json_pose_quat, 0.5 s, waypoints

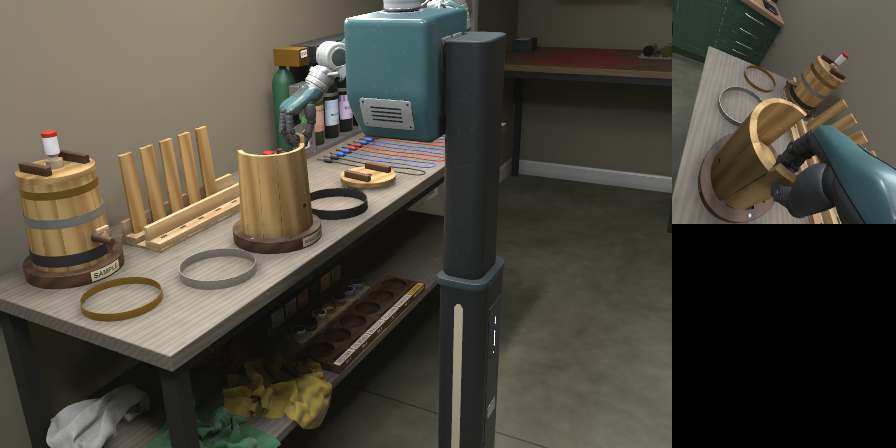R 400 -155 229, 1 3 -100, 56 83 3, 7, tips 14 35 124, 24 56 125, 6 57 125, -10 43 56, -22 42 51. Base. Camera -526 1222 676, 48 -79 -37, -86 -50 -4
{"arm": {"position": [0.400, -0.155, 0.229], "rotation": [0.001, -0.291, -0.957, -0.016], "gripper": 0.007, "thumb": [0.014, 0.035, 0.124], "index": [0.024, 0.056, 0.125], "middle": [0.006, 0.057, 0.125], "ring": [-0.010, 0.043, 0.056], "little": [-0.022, 0.042, 0.051]}, "base": [0.000, 0.000, 0.000]}

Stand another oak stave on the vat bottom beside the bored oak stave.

{"arm": {"position": [0.401, -0.154, 0.209], "rotation": [0.000, -0.291, -0.957, -0.013], "gripper": 0.000, "thumb": [0.016, 0.049, 0.119], "index": [0.022, 0.049, 0.123], "middle": [0.006, 0.051, 0.122], "ring": [-0.011, 0.043, 0.055], "little": [-0.022, 0.041, 0.051]}}
